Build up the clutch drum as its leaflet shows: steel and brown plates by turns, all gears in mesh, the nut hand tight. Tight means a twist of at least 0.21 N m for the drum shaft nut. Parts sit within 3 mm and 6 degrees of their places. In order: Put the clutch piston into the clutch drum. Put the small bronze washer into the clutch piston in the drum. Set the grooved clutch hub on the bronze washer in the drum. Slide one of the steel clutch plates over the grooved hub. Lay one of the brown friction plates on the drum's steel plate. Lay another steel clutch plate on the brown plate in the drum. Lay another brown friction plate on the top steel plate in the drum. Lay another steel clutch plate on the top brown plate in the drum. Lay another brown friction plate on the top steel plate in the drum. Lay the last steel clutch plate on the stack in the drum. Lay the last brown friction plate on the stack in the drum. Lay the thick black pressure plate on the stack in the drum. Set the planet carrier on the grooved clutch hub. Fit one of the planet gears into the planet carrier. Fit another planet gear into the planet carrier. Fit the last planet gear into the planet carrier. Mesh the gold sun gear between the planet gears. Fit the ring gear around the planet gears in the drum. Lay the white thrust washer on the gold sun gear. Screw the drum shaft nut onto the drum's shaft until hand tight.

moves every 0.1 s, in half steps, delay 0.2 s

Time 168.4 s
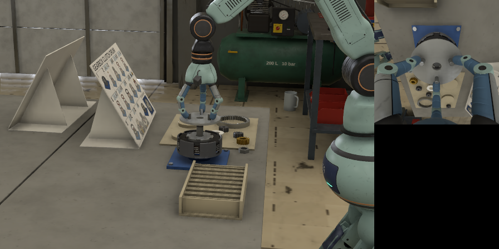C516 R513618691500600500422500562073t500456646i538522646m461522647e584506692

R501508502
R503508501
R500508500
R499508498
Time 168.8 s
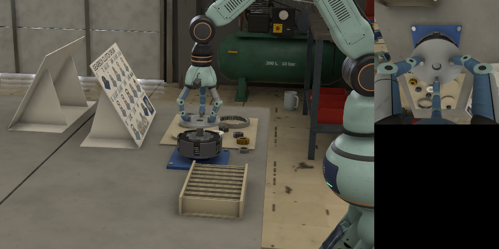C516 R513620691500600500422500562073t500456646i538522646m461522647e583507692

hold
R500500500
hold
hold
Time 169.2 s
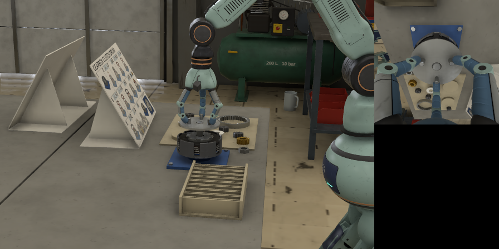C516 R513622691500600500422500562073t500456646i538522646m461522647e582507692

R500512500
R500524500
R500530500
R502530499
R502524499
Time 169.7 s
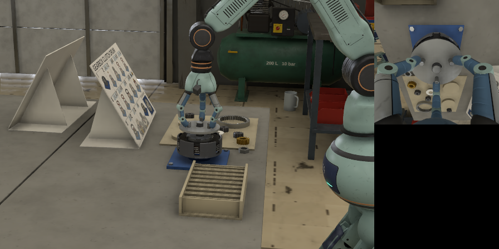C516 R513625691500600500422500562073t500456646i538522646m461522647e580508692

R500514500
R500506500
hold
Ri490493498m512496498
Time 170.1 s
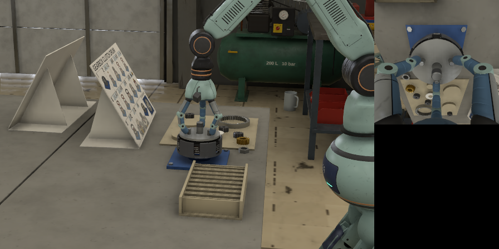C516 R513630691500600500422500562073t500456646i538522646m461522647e578510692

hold
R500500500t500506500i492495499m509496499
Rt500502500i497499500m503498500
Rt500499500i500501500m499500500
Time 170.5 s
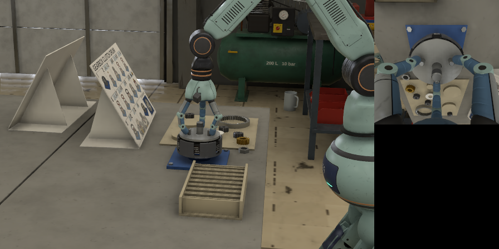C516 R513630691500600500422500562073t500456646i539521646m462523647e577510692

Rt500497500i502502500m497501500
Rt500495500i504503500m495502500
Rt500494500i505503500m495503500
Rt500496500i503502500m497502500
hold
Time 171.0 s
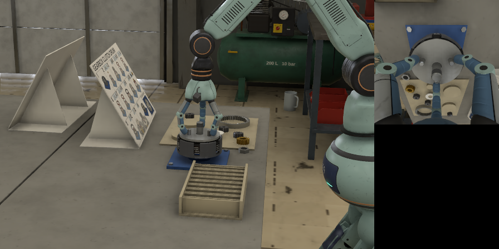C516 R513630691500600500422500562081t500452647i542524647m458524647e577510692

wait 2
R501480502t500512500i490494500m510494500
R503456505
R515438521500498500500t500512500i490494500m510494500
R530434545500496500500t500512500i489494500m511494500
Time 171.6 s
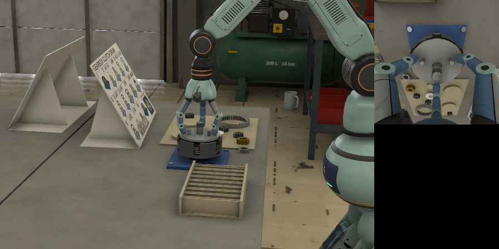C516 R513629691500600500422500562082t500451647i542524647m457524647e578510692

R548462576500494500500t500502499i497498499m503499499
R564498599499492498500t500506499i492496498m508496498
R570518609499490498500t500501500i499500500m501499500
R573522610502490499500t500505499i495497499m505497499
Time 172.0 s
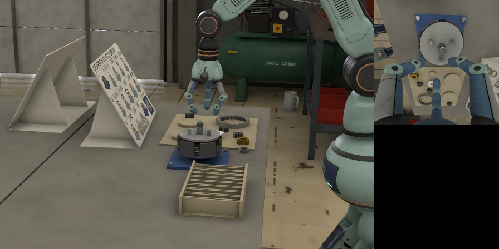C516 R519617701499600500420500560053t500466647i530517647m470517647e589504695

R573522610502490499500t500503501i498499501m502499501
R572526608502490499500t500502500i497498500m503499500
R564544599502492499500i500500501m501500501
R554564582503494498500
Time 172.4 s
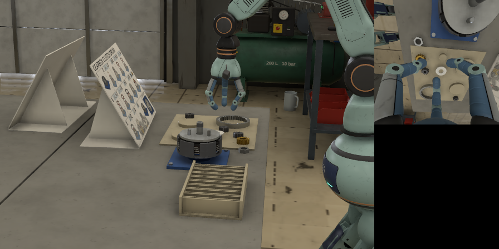C516 R534621724499600499416500554045t500469646i526515646m473515646e594501701

R537572557
R521570532502498499500
R511556514
R506540506
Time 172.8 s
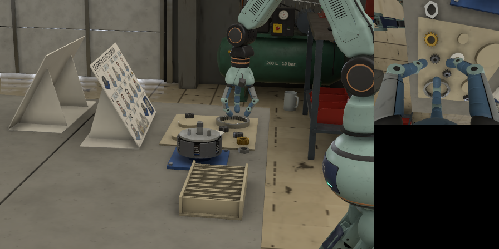C516 R545633742500600499413500550044t500470646i526515647m474515647e590504709

R502520503
hold
hold
hold
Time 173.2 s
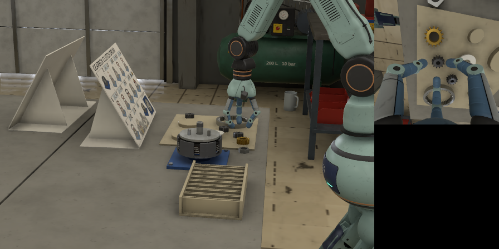C516 R547642744500600499413500550044t500470646i526515647m474515647e585508714

hold
R497510499
R496522500
R496530500502502499500
R497534502
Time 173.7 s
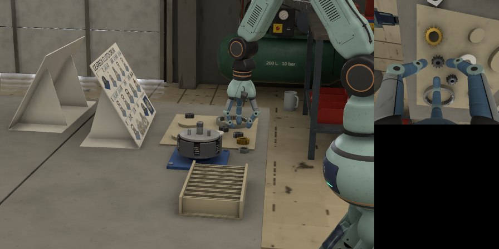C516 R546643744500600500413500549044t500470646i526515647m474515647e584509714

R498528501
R500520500
R500510500
hold
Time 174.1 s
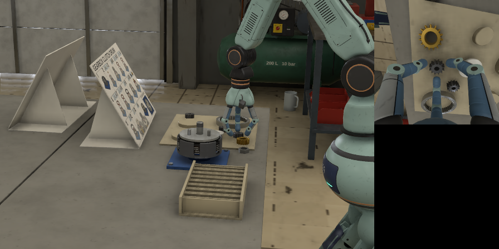C516 R546649745500600500414500550044t500470646i526515647m474515647e580512717

hold
hold
Rt500511501i490494500m511494500
hold
Rt500512500i489494499m510494499
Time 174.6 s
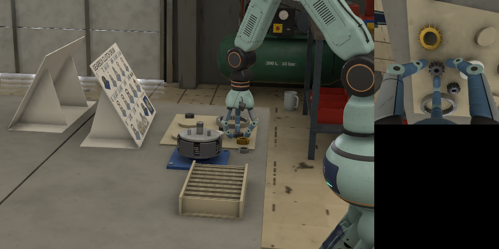C516 R545651745500600500414500550044t500470646i526515647m474515647e579513717

Rt500502498i496498498m504497498
Rt500504497i494496496m507495496
hold
R500490500m506496497
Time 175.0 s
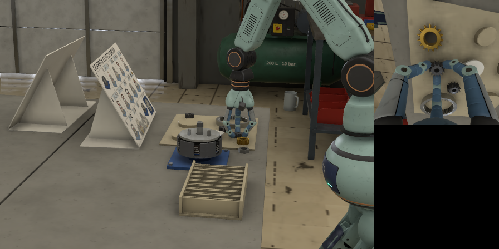C516 R546650745500600500414500550028t500478648i519511648m481511648e579513717

R500472500i494498498
R497444495t500505498
R492414486m507496497
R476408468500502500500i494497498
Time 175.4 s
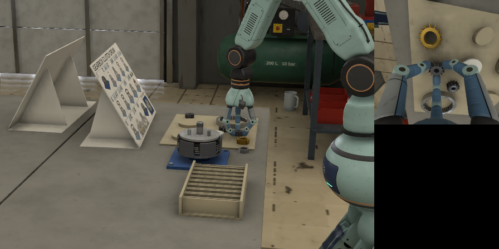C516 R545648745500600500414500550028t500478647i519510646m481511647e581512716

R454422439500504500500
R436442417499506498500
R430456407497508499500
R429462405498508501500
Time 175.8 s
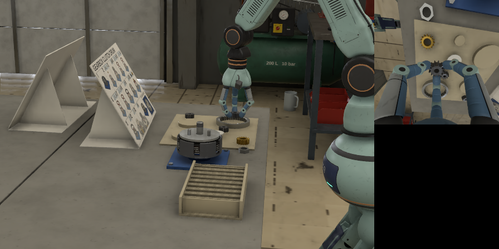C516 R540630737500600501414499552028t500478646i519511646m481511647e590504706

R429464405498508501500
R427468402498508501500
R426472400498508501500
R428480403498506501500
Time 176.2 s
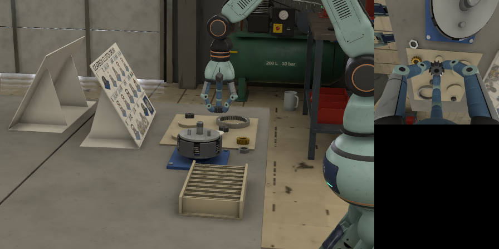C516 R526621717500600501417500556028t500478646i519511646m481511647e590503699

R431490408498506501500
R442508423498506501500
R461532447
R478542471498502501500
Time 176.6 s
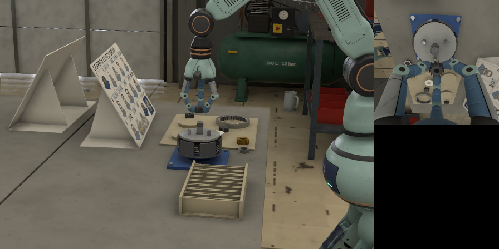C516 R511616696501600501420500561028t500478646i519511646m481511647e583507693

R491536489
R499524498
hold
hold
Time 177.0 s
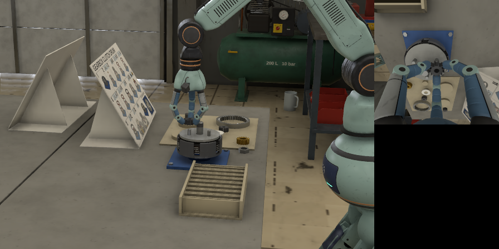C516 R505623688501600501422500562028t500478646i519511646m481511647e576511690

hold
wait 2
R500502500
R500506500
R500510500498498501500
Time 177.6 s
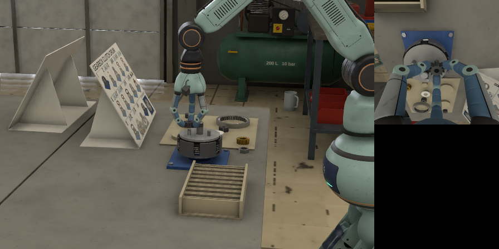C516 R505624688500600500422500562028t500478646i519511646m481511647e575512691

R499510498
R497508499
R500508500
R500510500i495496497
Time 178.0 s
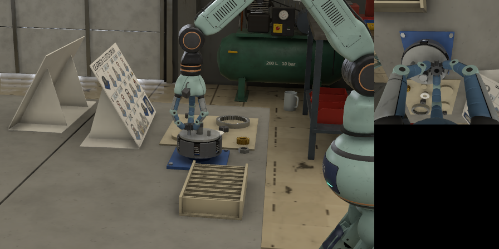C516 R505627688500600500421500562028t500478646i519511646m481511647e575512691

R500510500
R500510500
R500510500
R500510500
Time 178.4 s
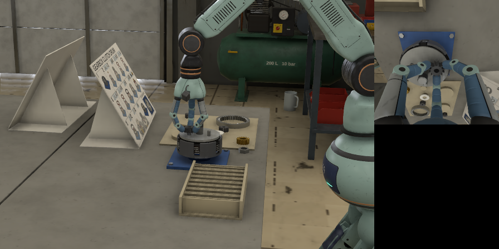C516 R505629688500600500421500562028t500478646i519510646m482511647e573513691

R500510500
hold
R500502500
hold
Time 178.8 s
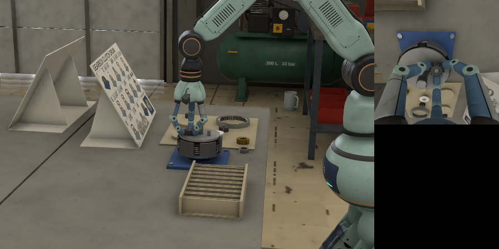C516 R505631688500600500421500562028t500478646i520510646m482511647e572514691

hold
R500502500t500502499i497499499m503497498
Rt500500501i499500500m500500501
Rt500498500i502501500m498501500
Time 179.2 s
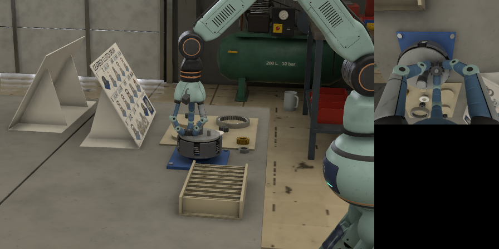C516 R505631688500600500421500562028t500478646i520510646m482511647e572514691

Rt500496500i504502500m496502500
Rt500493499i506504500m492504499
Rt500494500m492505500
Ri503502500m495503500
Ri501501500
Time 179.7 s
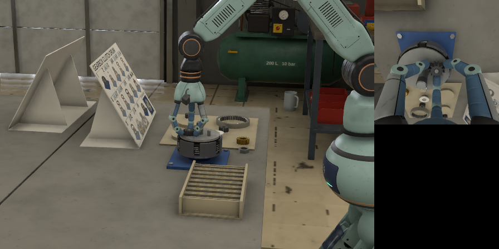C516 R505631688500600500421500562036t500474646i523512646m478513646e572514691

R500488500
R500468500
R505444509500496500500m501500500
R511424526500488500500
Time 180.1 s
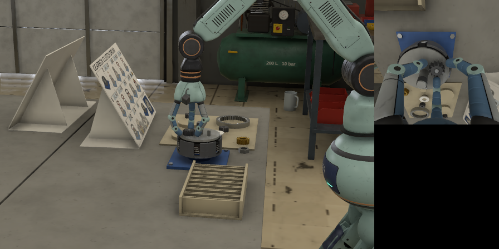C516 R505630688500600500421500562045t500470647i526515646m474515646e573514691

R523436554500474500500
R535474582502460499500
R541506599502450499500
R544514604502448499500
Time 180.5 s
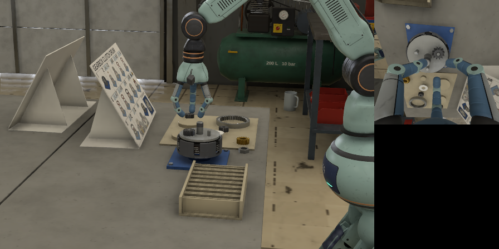C516 R507617694499600499415500553044t500470647i526515646m474516646e581508693

R547514605502448499500
R546514603502446499500
R544514604502446499500
R544516604502448499500
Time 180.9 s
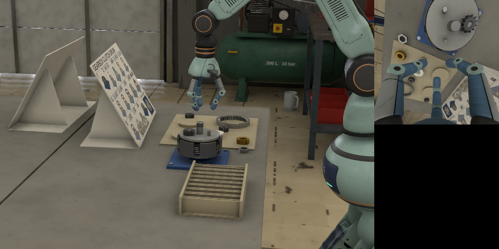C516 R516619716499600499402499518044t500470647i526515646m474515646e585506700

R546516603502448499500
R545514602503448498500
R543526598503450498500
R539548588502456499500
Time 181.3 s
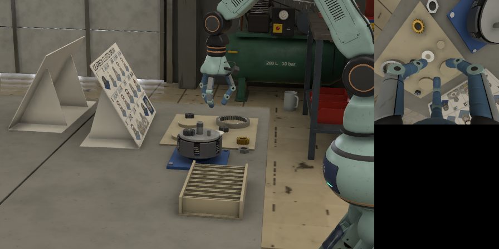C516 R526622738499600499402499479044t500470647i526515646m474515646e587506707

R530566569502468499500
R517574544502484499500
R509566523502494499500
R506548510
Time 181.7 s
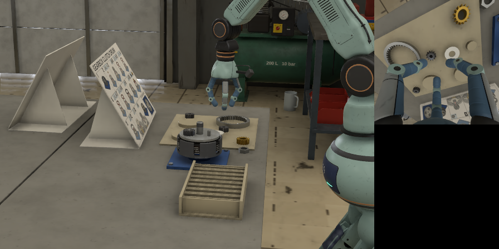C516 R534631757500600499414499449044t500470647i526515646m474515646e583510717

R502526503
hold
R500502500
hold
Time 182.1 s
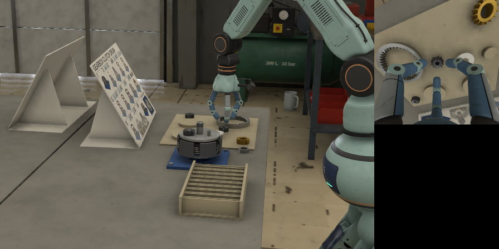C516 R535642761500600499415500447044t500470647i526515646m474515646e579515722

hold
hold
R497510499501496502500
R495522499501494502500
R495532499500494500500
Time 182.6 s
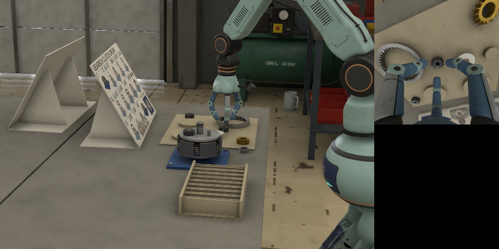C516 R535642761500600500415500447044t500470647i526515646m474515646e579515722

R496534500500496500500
R497528499
R500520500
R500510500
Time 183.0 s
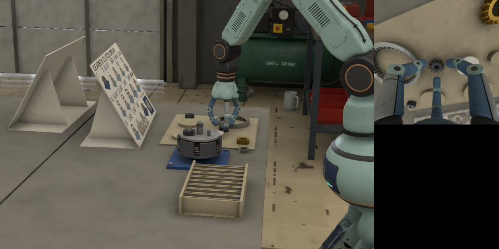C516 R534648760500600500418500443044t500470647i526515646m474515646e575519724

hold
hold
hold
Rt500512500i490495500m510494500
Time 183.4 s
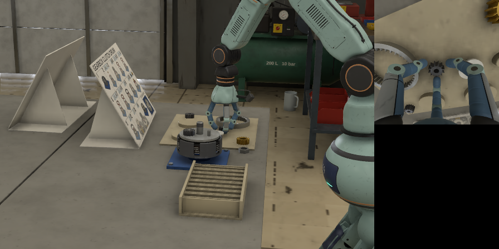C516 R534651760500600500418500443044t500470647i526515646m474515646e574520725

hold
Rt500512500i490494500m510493500
Rt500501499i498499499m502498499
Rt500504497i495497496m505496496
hold
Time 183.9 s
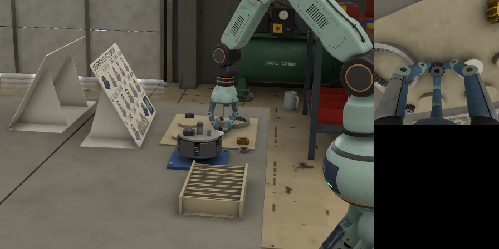C516 R534651760499600500418500443028t500479648i519511648m481512648e574520725

R500488500m505497497
R500468500t500504498i496497498
R500440493500498500500
R496408481500494500500
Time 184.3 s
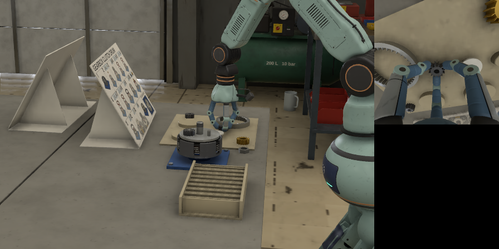C516 R534649760500600500418500443028t500479646i519511645m481511646e575520725

R490404452500484500500
R482426415500472500500
R475446389499464498500
R474458378499460498500
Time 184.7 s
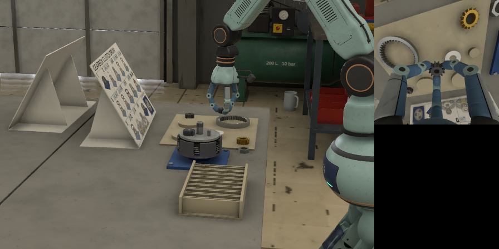C516 R533631753499600500423499437028t500478646i519511645m481511646e583511717

R473462374500460500500
R472464372500460500500
R472466372499460498500
R472470372497458499500
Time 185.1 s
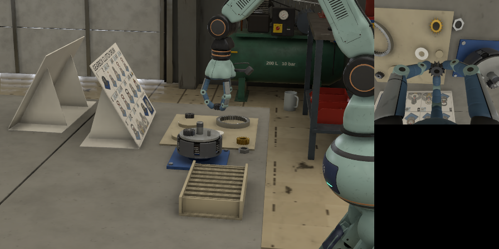C516 R528622727499600501444500417028t500478646i519511645m481511646e589504704

R471478375497460499500
R472488377497462499500
R478506397497468499500
R485526428498476501500
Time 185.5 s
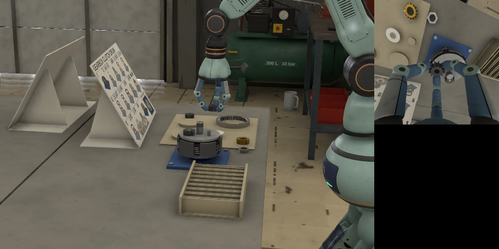C516 R522616700500600501471501404028t500478646i519511645m481511646e592502695

R490538460498486501500
R495536484
R500528496
hold
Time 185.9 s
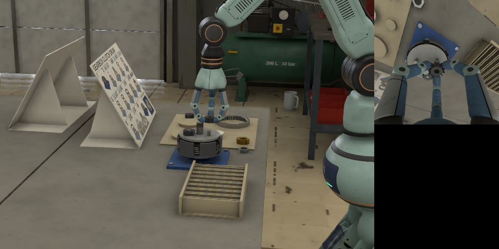C516 R520622686500600501486501401028t500478646i519511645m481511646e587504690

hold
hold
hold
hold
R498502501
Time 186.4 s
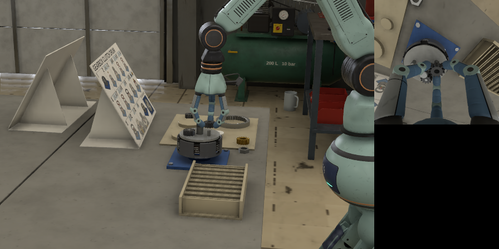C516 R520624686500600500486500401028t500478646i519511645m481511646e585505690

R498506501
R498510501
R500512500500502500500
R500512500
R500510500
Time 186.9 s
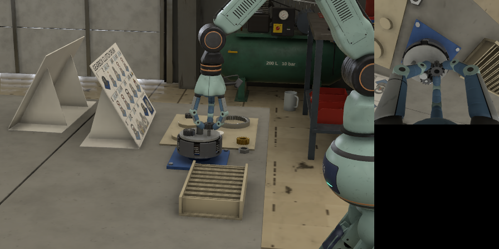C516 R519626686500600500485500401028t500478646i519511645m481511646e584506690

R500510500
R500510500
R500510500
R500510500
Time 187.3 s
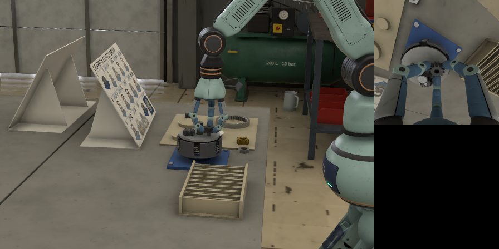C516 R519628686500600500485500401028t500478646i519511645m481511646e583507690

R500512500
R500512500
R500508500
hold
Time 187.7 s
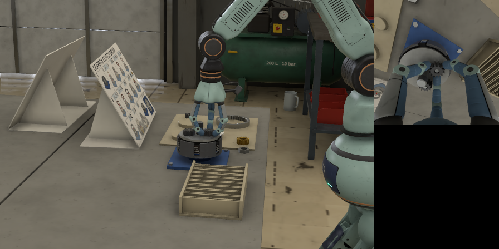C516 R519631686500600500485500401028t500478646i519511645m481511646e581508690

hold
Rt500502499i498499499m502498499
Rt500499500i499500500m501500500
Rt500498500i502501500m498501500
Rt500496500i504502500m496502500
Rt500493500i506503500m494503500
Rt500492501i506503501m493503501
Rt500493501i506503501m494503501
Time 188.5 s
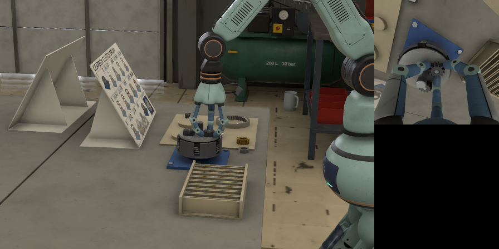C516 R519631686500600500485500401032t500477646i521512645m480512646e581508690

Rt500495501i502502501m495503501
R500490500
R500472500t500499500i499500500m499501500
R499446510t500505498i495497498m506496498
